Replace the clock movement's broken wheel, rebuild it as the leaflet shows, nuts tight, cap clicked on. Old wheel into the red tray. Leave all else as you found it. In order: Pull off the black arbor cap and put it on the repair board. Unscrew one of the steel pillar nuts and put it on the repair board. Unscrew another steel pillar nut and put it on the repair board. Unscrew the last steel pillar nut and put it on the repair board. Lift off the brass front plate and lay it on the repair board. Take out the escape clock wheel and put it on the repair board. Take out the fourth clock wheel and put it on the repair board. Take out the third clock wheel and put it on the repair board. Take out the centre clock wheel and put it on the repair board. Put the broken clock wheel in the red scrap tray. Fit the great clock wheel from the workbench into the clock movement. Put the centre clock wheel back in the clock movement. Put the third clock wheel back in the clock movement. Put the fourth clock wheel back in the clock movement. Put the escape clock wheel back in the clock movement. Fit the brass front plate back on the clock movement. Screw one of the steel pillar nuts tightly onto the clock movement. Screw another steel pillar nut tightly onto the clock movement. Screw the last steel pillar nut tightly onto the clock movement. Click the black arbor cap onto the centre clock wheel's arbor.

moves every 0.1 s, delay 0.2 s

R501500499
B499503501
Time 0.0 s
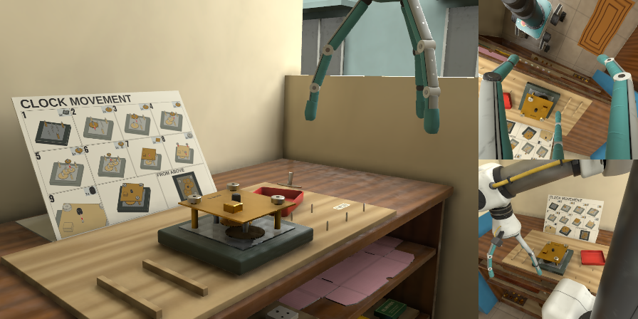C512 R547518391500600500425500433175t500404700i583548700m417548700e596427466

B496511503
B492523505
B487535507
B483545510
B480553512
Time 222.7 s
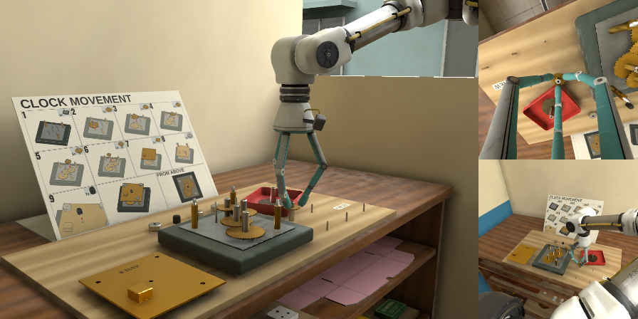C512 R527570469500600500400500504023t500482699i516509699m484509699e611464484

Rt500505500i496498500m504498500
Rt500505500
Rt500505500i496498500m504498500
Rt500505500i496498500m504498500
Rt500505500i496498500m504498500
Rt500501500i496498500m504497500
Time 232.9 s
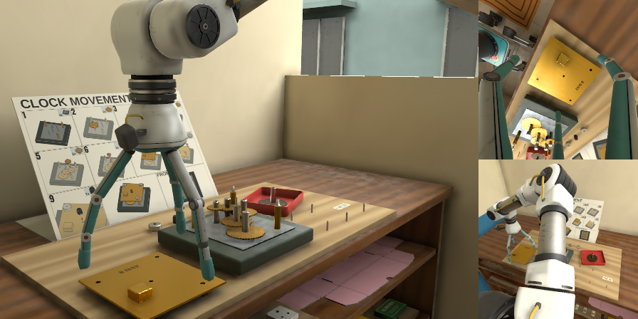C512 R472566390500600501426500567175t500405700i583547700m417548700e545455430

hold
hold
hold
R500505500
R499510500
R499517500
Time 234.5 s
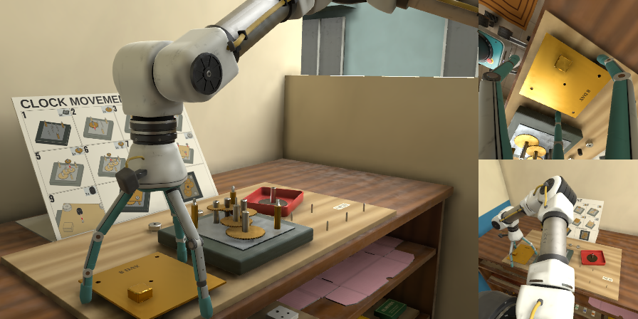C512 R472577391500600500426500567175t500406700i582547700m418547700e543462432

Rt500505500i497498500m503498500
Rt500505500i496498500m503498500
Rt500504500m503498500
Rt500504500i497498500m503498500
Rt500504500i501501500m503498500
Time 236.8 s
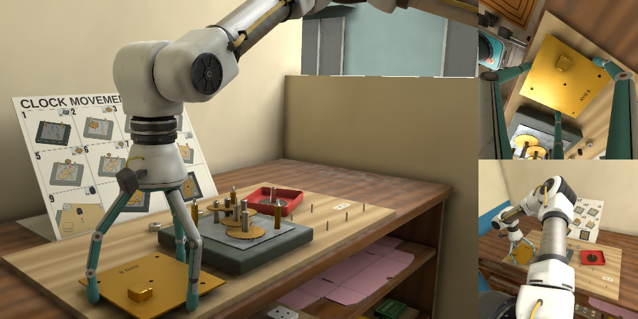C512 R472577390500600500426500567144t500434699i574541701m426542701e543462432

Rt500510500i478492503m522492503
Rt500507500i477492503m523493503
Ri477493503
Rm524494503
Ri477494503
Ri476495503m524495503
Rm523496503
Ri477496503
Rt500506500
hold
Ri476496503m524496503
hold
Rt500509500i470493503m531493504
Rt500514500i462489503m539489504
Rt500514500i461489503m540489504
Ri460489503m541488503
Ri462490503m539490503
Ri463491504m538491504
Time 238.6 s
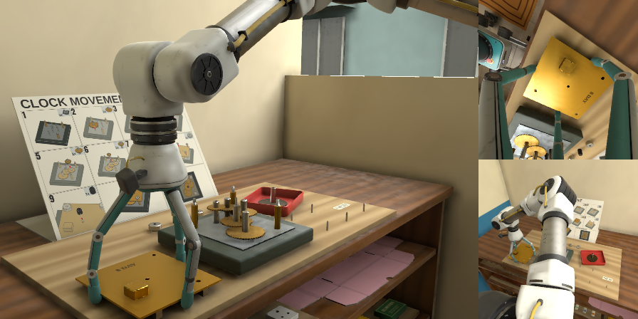C512 R472577391500600500426500568136t500444700i573541701m427542701e543462432

Rt500511500
Rm538491504
Ri460490503m539490504
Rt500509500
Ri461491503m539490504
Ri462492503m539491504
hold
R500498499t500508500i461492503
R500495499
R500489499t500507500i461492503m539492504
R500481499
R501472499500500500500i461492503
R501464499t500506500
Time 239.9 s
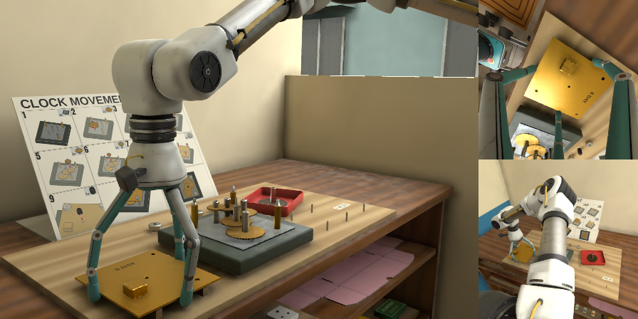C512 R472575391500600500426500567137t500445700i572543701m426543701e543462433

R501458500m540492504
R502456502e511481502
R505458505e513481505
R508464508e514482507
R512471513e516485512
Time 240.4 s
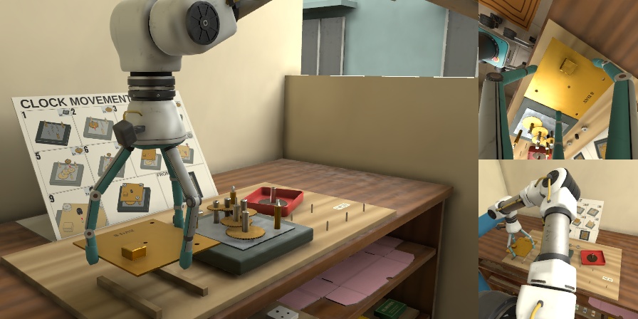C512 R472560391500600500426500567137t500445700i572543701m426544701e547455434

R515478518e517487515
R519484523e520489520
R523490529e522491525
R527494534e526492529
R530497538e530492531
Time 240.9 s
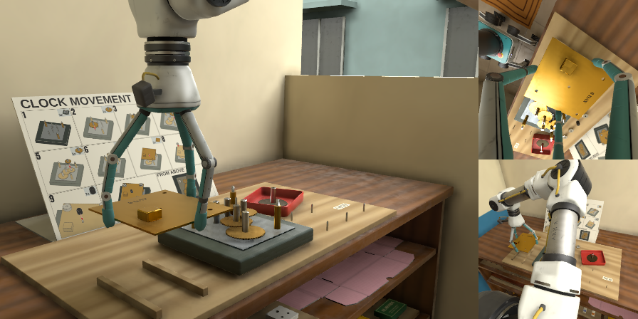C512 R478552399500600500426500567137t500445700i572543701m426544701e555449441

R532498540e532493531
R532498542e534494531
R533497542e535495530
R533497541e535497529
R532498539e534498527
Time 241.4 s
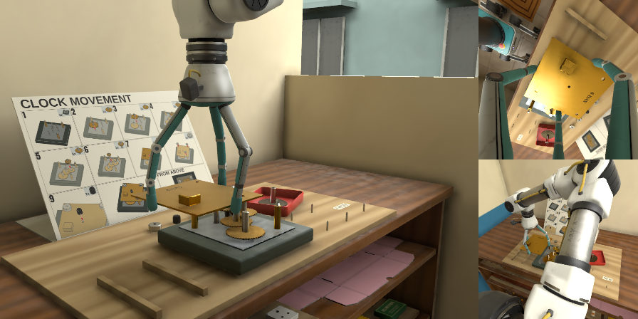C512 R490552416500600500426500567137t500445700i572543701m426544701e568446453

R529498536e533500525
R524501531e527501520
R519504524e521503516
R513507517e513504511
R508508509e506505507
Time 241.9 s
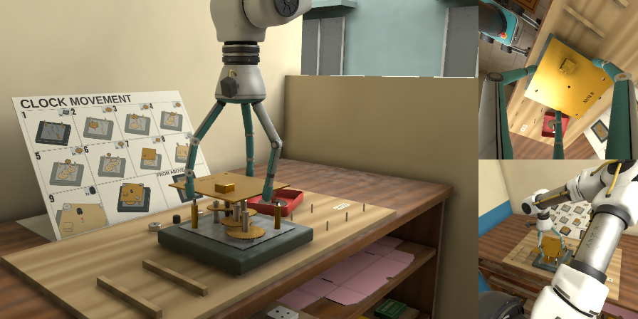C512 R502553431500600500426500567137t500445700i572543701m426544701e581445463

R504507503e502504504
Re500503502
hold
hold
R500497498
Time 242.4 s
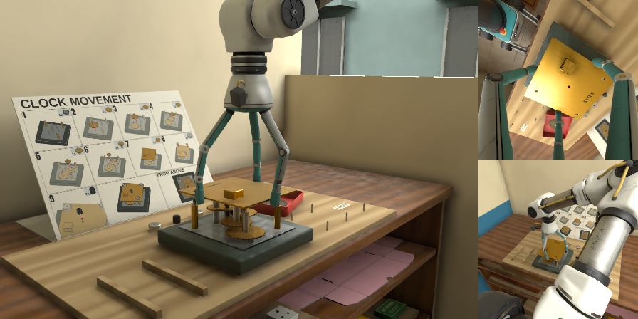C512 R504556434501600500426501567137t500445700i572543701m426544701e582447465

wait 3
R500498498
R500500498501500501500
R500502498501500502500
R500503498
R500503498t499506500
R500503498t499506500
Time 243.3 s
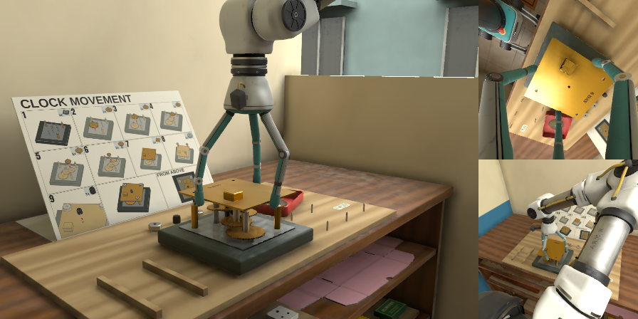C512 R504557434500600500426499567137t500445700i572543701m426544701e582447465

R500503498t499506500m541492504
R500503498t499506500
R500503498
R500503498
R501503498
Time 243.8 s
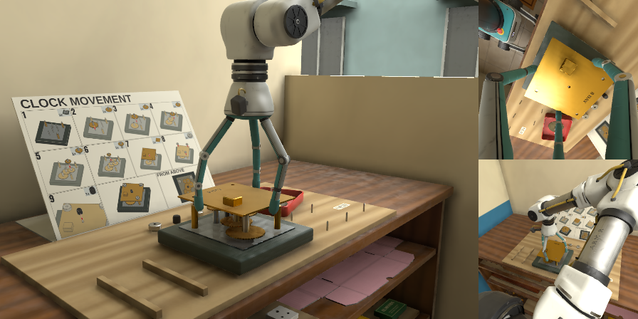C512 R503559433499600500426499567137t500445700i572543701m426544701e581448465

R501503498
R501503499
R500503499
R500502499
hold
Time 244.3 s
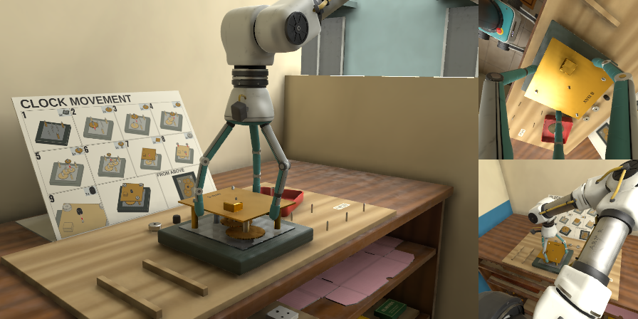C512 R504561433499600500426499567137t500445700i572543701m426544701e581449465

hold
R500500498t499504500i473490504m528490504
Rt500501500i490498502m510498502
Rt500499500i500501500m500501500
Rt500499500i501501500m499501500
Rt500498500i502501500m499501500
R500499499t500497500m499501501
R500498499t500492500i505503500m496503501
R500496499t500482500i507504500m495503500
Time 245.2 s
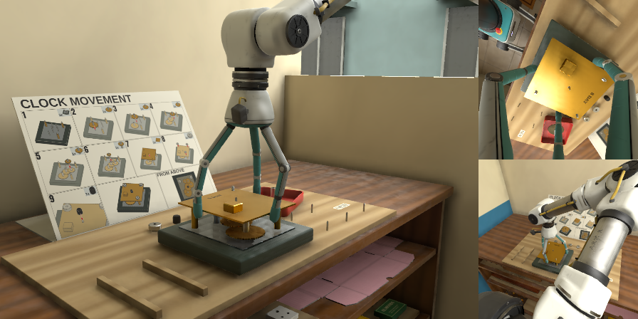C512 R504562433499600501426499567143t500443700i575544700m423546700e580449465

R500492499t500473499i507503499m496502499
R500488499t500471499m498500499e502495498
R500485499t500480499m498500499
R501483498
R501484498
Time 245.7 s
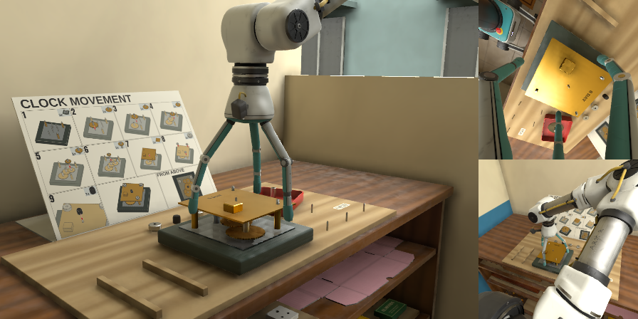C512 R503559433499600501426499568175t500407699i583548700m417548700e581447465

R500485499
R500489499
R500492499
hold
hold
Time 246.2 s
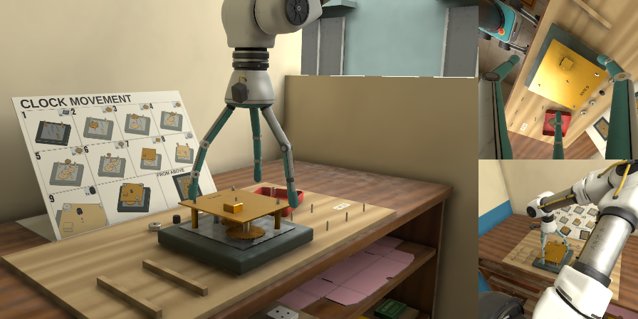C512 R504554433499600501426499567175t500405699i583548699m417548699e583445465

R500499498
R500499498
hold
Rm501499500
R499497501t500506500i495497500m505497500
R498493504t500512500i490494500m510494500
R496491513500495500500t500512500i490494500m510494500
R493491523500488500500t500512500i490494500m510494500
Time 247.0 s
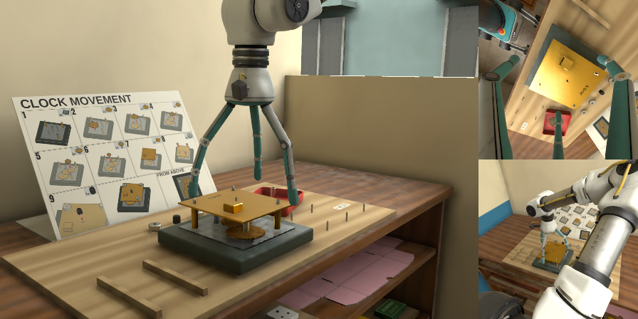C512 R503553434499600501426499567171t500409699i580546700m420546700e583445465

R490494532500481500500t500512500i490494500m510494500e504513511
R488496538500477499500t500512500i490494500m510494500
R488498540501475499500t500512500i490494500m510494500
R488499540501474499500t500512500i490494500m510494500
R488499541501474500500t500512500i490494500m510494500
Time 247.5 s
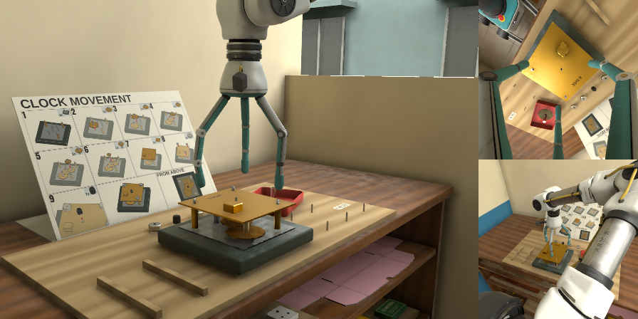C512 R500550445499600500414499551131t500429699i563536700m437536700e585450469

R487499541500474500500t500512500i490494500m510494500
R487499541500474500500t500512500i490494500m510494500e497518508
R487500540501474500500t500512500i490494500m510494500
R487500539501474500500t500512500i490494500m511494500
R488501539501474500500t500512500i490494500m511494500
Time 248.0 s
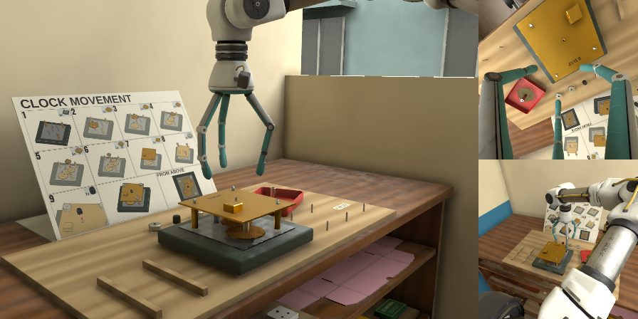C512 R495550462500600499401500517094t500449699i547527700m453527699e584458473

R488505538501475500500t500512500i489494500m511494500
R489509535501476500500t500512500i489494500m510494500
R491514530501478500500t500512500i489494500m510494500
R492518525501479500500t500510500i489494500m511494500e490520502
R494523519500479500500t500505500i491495500m509495500e491520502
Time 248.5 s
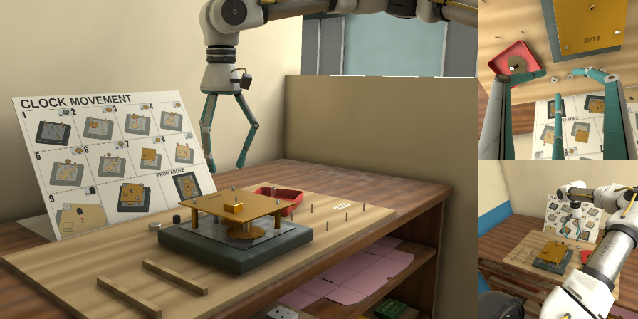C512 R490552478500600500402500481056t500468700i531518700m469518700e581466475

R495528514500479500500t500503500i495497500m505497500e492521502
R497532509500479500500t500503499i497498499m503498499e492523503
R498533505501481500500t500510498i489494497m510494497
R500530501501485500500t500500501i499500500m501500500
R500524499t500497501
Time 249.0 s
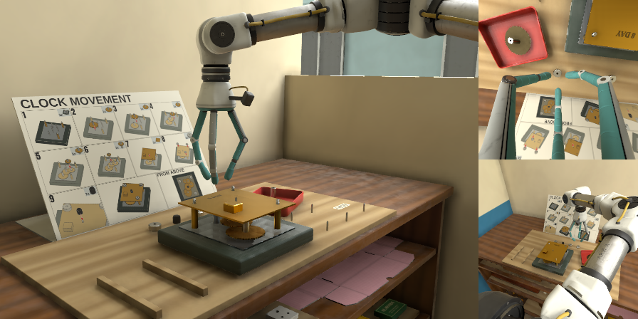C512 R487563485500600499412500453034t500477699i520512699m480512699e577474476

R501516499
hold
Ri501500500
R500500498
hold
